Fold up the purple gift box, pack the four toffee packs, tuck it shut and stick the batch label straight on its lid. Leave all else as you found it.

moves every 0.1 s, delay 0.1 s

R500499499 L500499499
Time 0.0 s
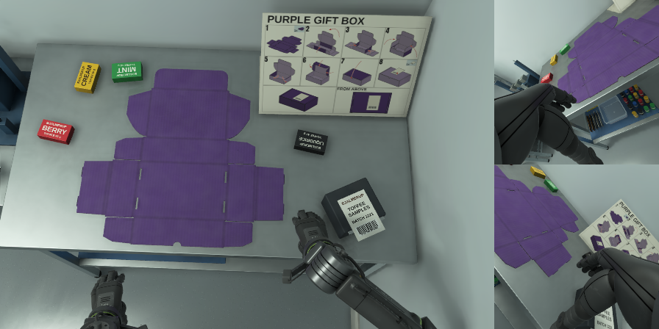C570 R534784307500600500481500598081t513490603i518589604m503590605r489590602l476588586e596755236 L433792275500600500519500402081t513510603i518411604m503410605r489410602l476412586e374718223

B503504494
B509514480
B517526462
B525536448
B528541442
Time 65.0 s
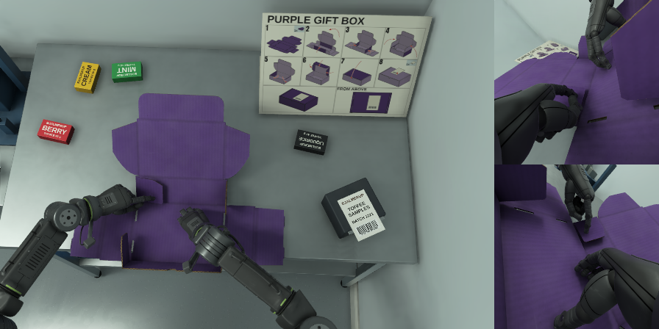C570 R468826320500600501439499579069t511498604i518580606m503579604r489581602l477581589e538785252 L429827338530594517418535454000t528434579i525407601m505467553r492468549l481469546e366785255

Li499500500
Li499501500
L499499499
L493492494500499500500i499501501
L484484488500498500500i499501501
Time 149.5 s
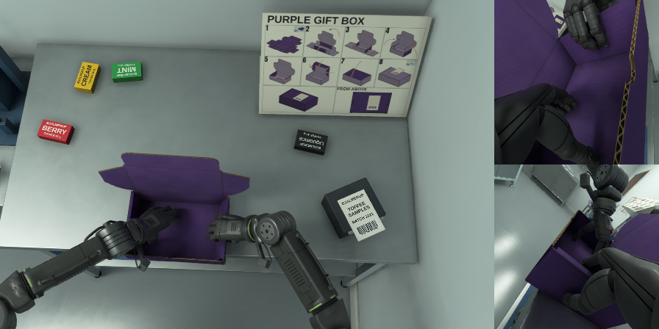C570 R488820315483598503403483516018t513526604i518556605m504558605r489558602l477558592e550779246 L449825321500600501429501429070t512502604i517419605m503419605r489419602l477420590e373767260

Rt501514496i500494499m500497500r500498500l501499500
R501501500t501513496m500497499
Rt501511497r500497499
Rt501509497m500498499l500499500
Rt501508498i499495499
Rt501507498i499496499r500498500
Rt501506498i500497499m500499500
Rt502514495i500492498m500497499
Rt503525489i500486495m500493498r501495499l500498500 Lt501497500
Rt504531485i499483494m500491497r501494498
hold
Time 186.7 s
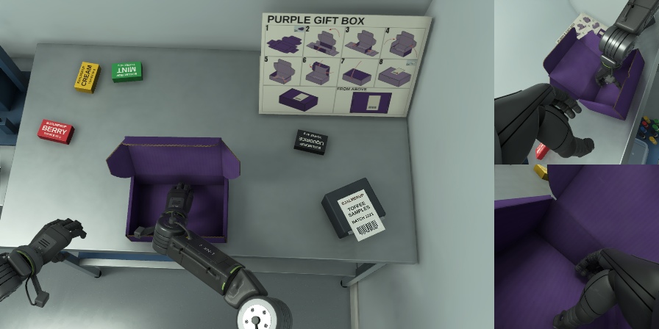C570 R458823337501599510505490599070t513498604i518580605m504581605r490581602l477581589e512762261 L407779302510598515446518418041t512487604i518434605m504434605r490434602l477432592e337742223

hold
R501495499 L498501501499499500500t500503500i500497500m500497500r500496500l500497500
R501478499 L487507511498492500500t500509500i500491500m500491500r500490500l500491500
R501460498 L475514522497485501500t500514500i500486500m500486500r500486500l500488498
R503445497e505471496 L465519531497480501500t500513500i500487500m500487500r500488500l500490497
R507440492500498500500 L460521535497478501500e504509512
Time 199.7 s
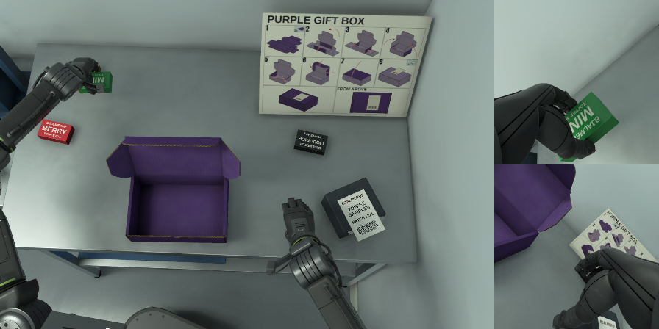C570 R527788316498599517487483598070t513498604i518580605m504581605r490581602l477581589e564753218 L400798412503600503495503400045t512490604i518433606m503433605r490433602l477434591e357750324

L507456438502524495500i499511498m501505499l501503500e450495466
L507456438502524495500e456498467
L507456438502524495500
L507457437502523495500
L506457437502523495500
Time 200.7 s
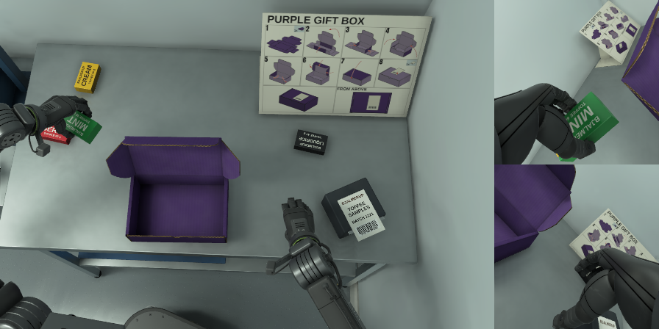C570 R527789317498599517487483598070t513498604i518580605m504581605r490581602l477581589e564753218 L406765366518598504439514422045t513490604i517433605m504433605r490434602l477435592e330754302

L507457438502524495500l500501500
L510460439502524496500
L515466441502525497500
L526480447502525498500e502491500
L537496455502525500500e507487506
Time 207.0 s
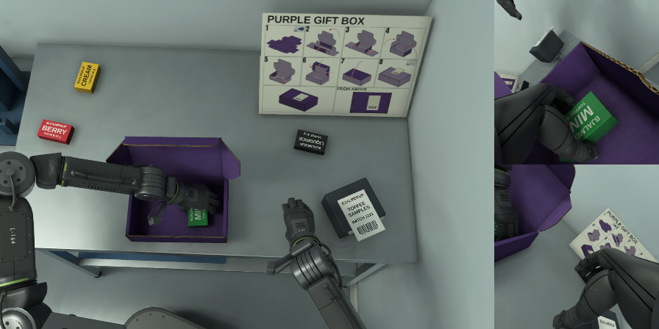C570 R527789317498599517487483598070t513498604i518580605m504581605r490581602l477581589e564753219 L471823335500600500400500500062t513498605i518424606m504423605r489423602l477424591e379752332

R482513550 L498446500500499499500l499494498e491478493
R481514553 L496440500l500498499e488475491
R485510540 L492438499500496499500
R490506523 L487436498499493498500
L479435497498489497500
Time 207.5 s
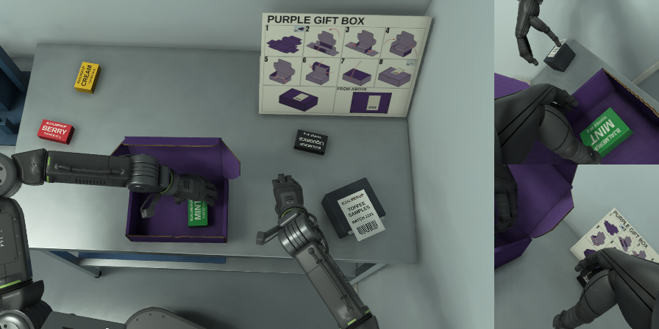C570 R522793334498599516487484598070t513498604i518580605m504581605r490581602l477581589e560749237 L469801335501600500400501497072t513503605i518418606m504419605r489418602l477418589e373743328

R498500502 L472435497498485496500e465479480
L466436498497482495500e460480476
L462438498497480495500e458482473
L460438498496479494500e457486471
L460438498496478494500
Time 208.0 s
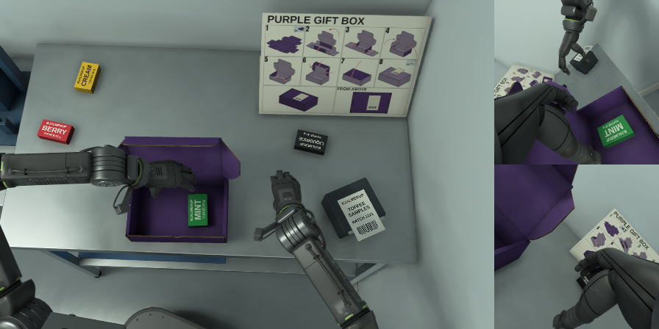C570 R521794335498599517487483598070t513498604i518580605m504581605r490581602l477581589e560750238 L457776334508600498404507474072t513503605i518418606m504419605r489418602l477418589e357735319

L459438498496478494500
L459439499497477494500
L459443502497477494500
L458450507497476494500
L459462514498476494500e477503480
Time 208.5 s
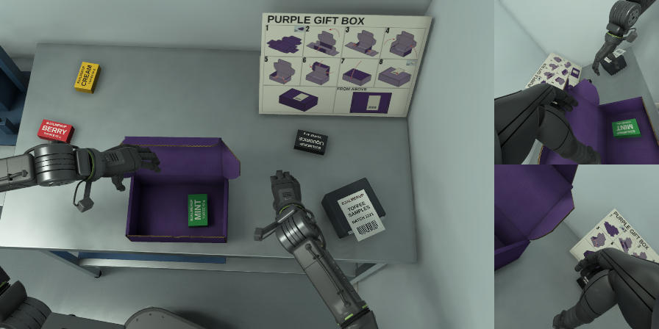C570 R521794335498599517487483598070t513498604i518580605m504581605r490581602l477581589e560750238 L442754335518598498417514446072t513503605i518418606m504419605r489418602l477418589e344734308

L459476522498475495500e479507483
L461494533499475495500e481513488
L463509541500475495500e483518492
L464522548501475496500
L465531552501476496500
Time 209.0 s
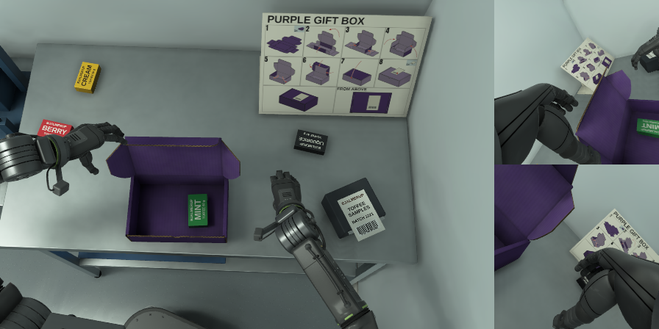C570 R521794335498599517487483598070t513498604i518580605m504581605r490581602l477581589e560750238 L427751348525597503441518422072t513503605i518418606m504419605r489418602l477418589e336739303

L466535553501476496500
L466537554501476496500
L467537554502475496500
L467537554502475496500
L467537554502476496500
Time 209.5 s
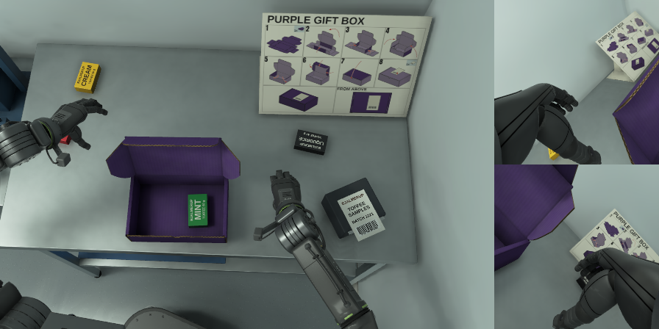C570 R521794335498599517487483598070t513498604i518580605m504581605r490581602l477581589e560750238 L414764369529595513470522407072t513503605i518418606m504419605r489418602l477418589e332748303

L468536552502477497500
R500499499 L476527538502483498500
L485516522
L493507509501495500500
hold
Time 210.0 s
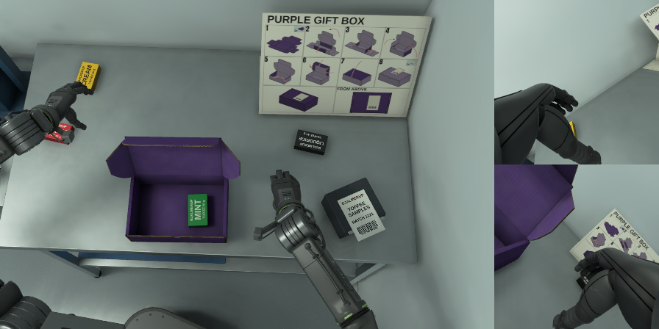C570 R521793335498599517487483598070t513498604i518580605m504581605r490581602l477581589e560749238 L406773383528594520490524403072t513503605i518418606m504419605r489418602l477418589e332751305

hold
hold
B501499500
B507494500
B517485501
B529475501
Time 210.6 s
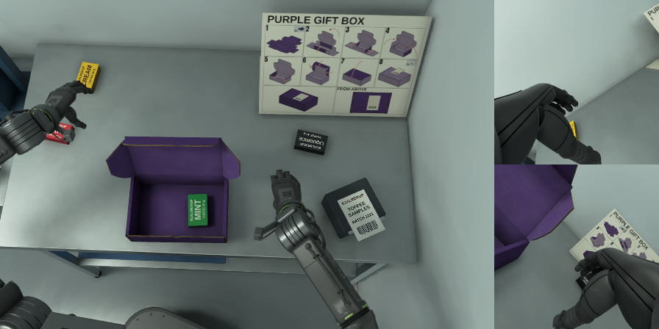C570 R522793336499598517487483598070t513498604i518580605m504581605r490581602l477581589e564750240 L407773384528594521491524403072t513503605i518418606m504419605r489418602l477418589e336751307

B537467501
B541464501
B539465502
B533471502
B523480501
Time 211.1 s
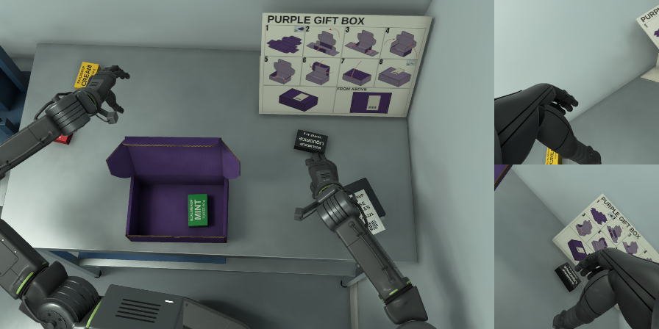C570 R547794349498599517487483598070t513498604i518580605m504581605r490581602l477581589e587749252 L431774396527594520491523403072t513503605i518418606m504419605r489418602l477418589e359751317

B511491500
hold
hold
hold
hold
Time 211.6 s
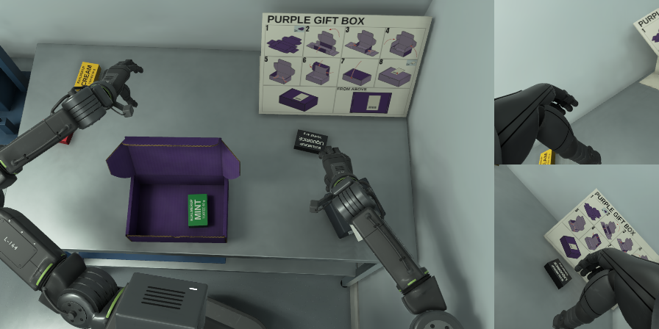C570 R550793350498598517487483598070t513498604i518580605m504581605r490581602l477581589e590749254 L434773398528594521491524403072t513503605i518418606m504419605r489418602l477418589e362751319

hold
hold
hold
hold
hold
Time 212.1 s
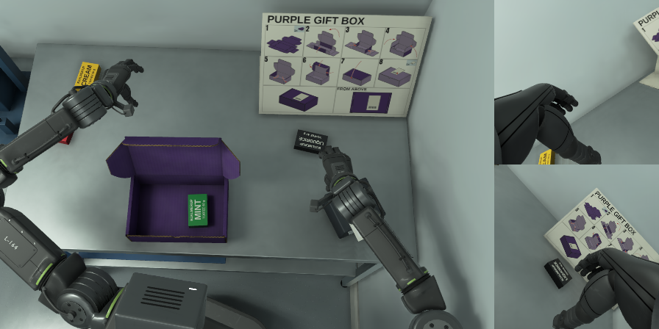C570 R551793351498599517487483598070t513498604i518580605m504581605r490581602l477581589e590749254 L435774398528594521491524403072t513503605i518418606m504419605r489418602l477418589e362751319

hold
L492505505500493498500
L483510511500486496500
L476515516500480494500
L473517518500477494500
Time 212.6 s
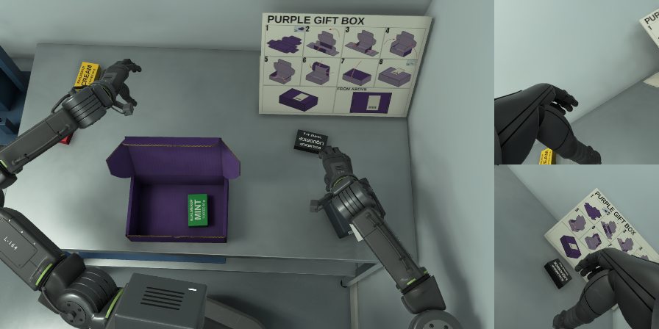C570 R551793351498599517487483598070t513498604i518580605m504581605r490581602l477581589e590750254 L432775400528593523500524403072t513503605i518418606m504419605r489418602l477418589e362753319

L473518519499476494500
L473518519499476494500
L473518519500476494500
L472518519500476494500
L472518519500476494500
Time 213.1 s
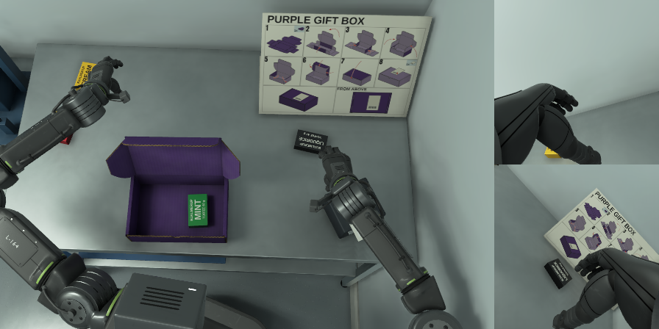C570 R551793351498599517487483598070t513498604i518580605m504581605r490581602l477581589e590749254 L422783408528591531532521408072t513503605i518418606m504419605r489418602l477418589e362755320

L472518520500476494500
L473518520500476494500
L473518520500475494500
L473518519500476494500
L473518519499476494500
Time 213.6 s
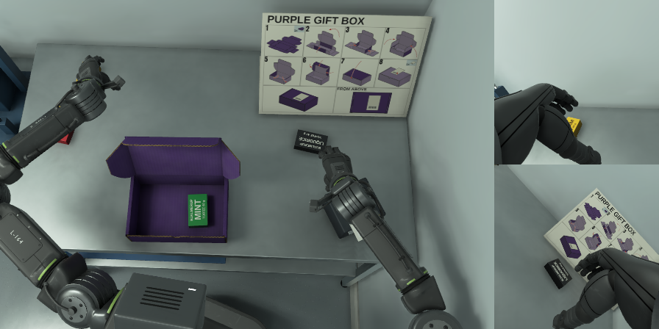C570 R551793351498599517487483598070t513498604i518580605m504581605r490581602l477581589e590749254 L412789416525589538559517421072t513503605i518418606m504419605r489418602l477418589e365755323

L473519519499476494500
L473518519500476494500
L473518519500476494500
L473518519500476494500
L473518519500475494500
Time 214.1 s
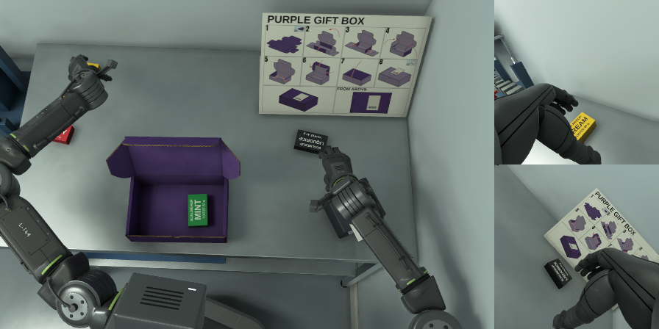C570 R551793351498599517487483598070t513498604i518580605m504581605r490581602l477581589e590749254 L400798425519588545584509447072t513503605i518418606m504419605r489418602l477418589e371755329

L473518519500475494500
L473518520499476495500
L475517519499477495500e530503520
L482512513500483496500
hold
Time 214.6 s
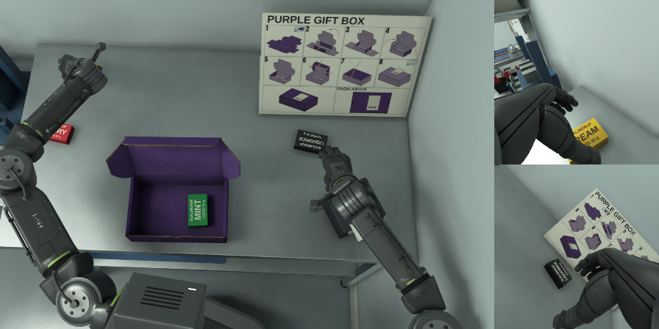C570 R551793351498599517487483598070t513498604i518580605m504581605r490581602l477581589e590749254 L389805433511587548597501476072t513503605i518418606m504419605r489418602l477418589e380757336

L496501502
hold
hold
hold
L499510497
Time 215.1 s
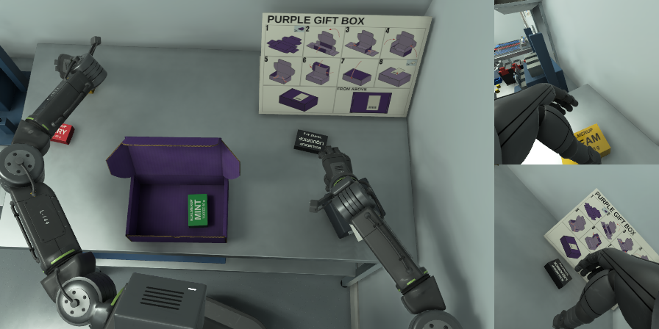C570 R551793351498599517487483598070t513498604i518580605m504581605r490581602l477581589e590749254 L387806435509587549598500482072t513503605i518418606m504419605r489418602l477418589e382757337

L498520496
L498528495
L498530496
L498528497
L499525497
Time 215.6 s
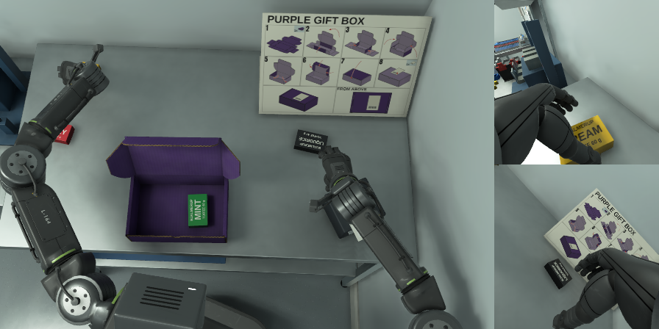C570 R551793351498599517487483598070t513498604i518580605m504581605r490581602l477581589e590749254 L386816434509587549598500482072t513503605i518418606m504419605r489418602l477418589e381761338

L500523497
L500520498
L500515498
L500508499
hold
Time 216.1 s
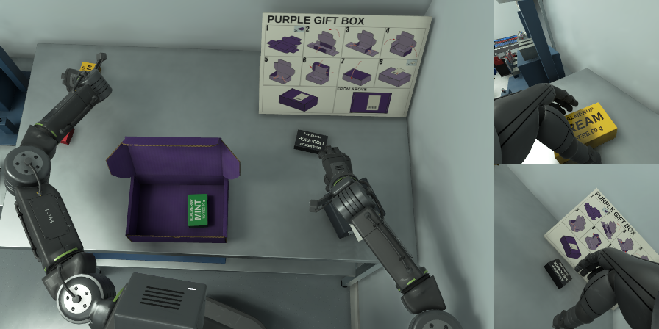C570 R551793351498599517487483598070t513498604i518580605m504581605r490581602l477581589e590749254 L386824433509587549598500482072t513503605i518418606m504419605r489418602l477418589e382764338

hold
hold
hold
Lr501500500
L501498498
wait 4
Lt500495500i500504500m500505500r499505500l500501501
hold
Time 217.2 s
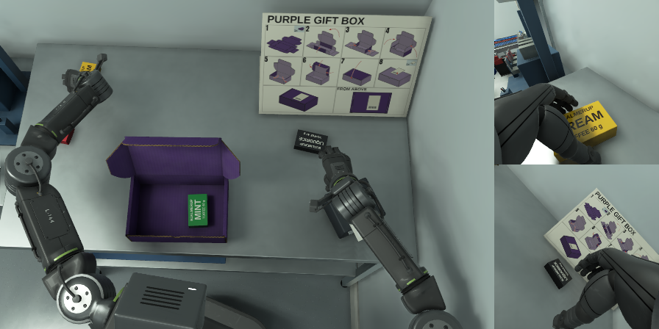C570 R551793351498599517487483598070t513498604i518580605m504581605r490581602l477581589e590749254 L387823433509587549598500482070t513502605i518419606m504420605r490419602l477418589e382764338

Lt500495500m500505500r500505500l500502501
Lt500496500i500503500m500505500r500505500l500505502
Lt499496500i500504500m500505500r500505500l500505502
Lt499496500m500505500r500505500
Lt500496500i500504500m500505500r500505500l500504501
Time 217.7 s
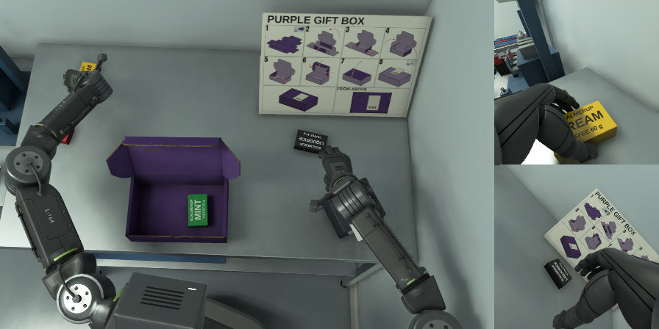C570 R551793351498599517487483598070t513498604i518580605m504581605r490581602l477581589e590749254 L387823433509587549598500482056t512495605i518426606m504428605r489427602l477424591e382764338

Lt500496500i500503500m500505500r500505500l500505500
Lt500496500i500504500m500505500r500505500
Lt500496500i500504500m500502500r500505500l500503500
Lt500501500i500504500m499500500r500505500l500505500
Li500504500r500499500
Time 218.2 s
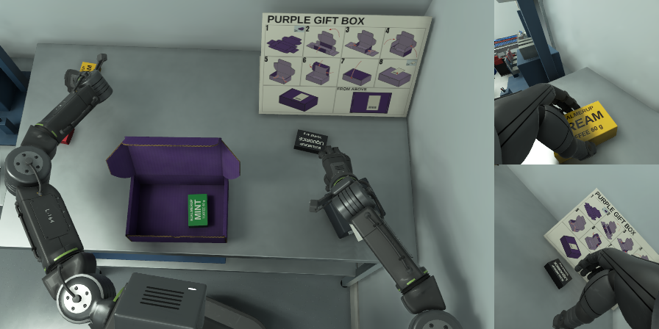C570 R551793351498599517487483598070t513498604i518580605m504581605r490581602l477581589e590749254 L387823433509587549598500482049t513493605i517431606m504432605r489433602l477431592e382764338

Li500505500r500499500l500504500
Li500505500l499504500
Lt500495500i500502500m500502500r500501500l500502500
Lt501485499i500504499m501504499l500501500
Lt501477497i500508498m501506498r500503500
Lt501477497i500510498
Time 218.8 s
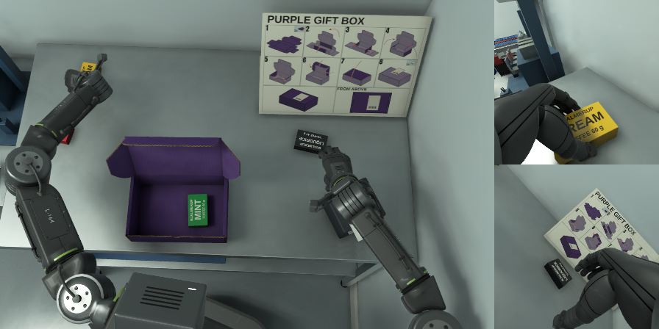C570 R551793351498599517487483598070t513498604i518580605m504581605r490581602l477581589e590749254 L387823433509587549598500482046t513492605i517433605m503433605r489433602l477435592e382764338

Lt500477496i500513498m500507499r500503500
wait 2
R501480498 L500483499m500507499r500503499e501491500
R501461498 L501466498
R502444497 L504451496500501500500
R502441497 L509446491500504500500
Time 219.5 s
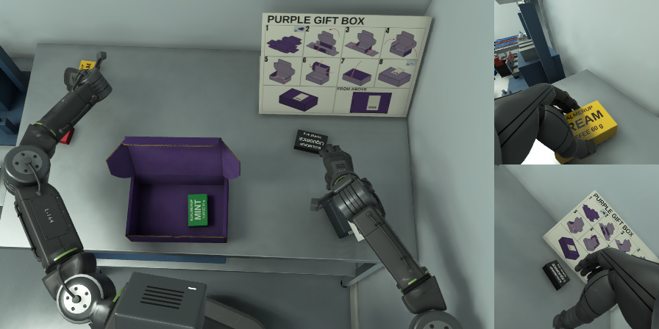C570 R551787351498599517487483598070t513498604i518580605m504581605r490581602l477581589e590747253 L387818434509587549598500482045t513491605i518434605m503434605r489434602l477435592e381760337

R501455497 L520448483500509500500
L531453476500514500500
L541458469500519500500e478486481
L547462465500522500500e479488481
L550464462500524500500
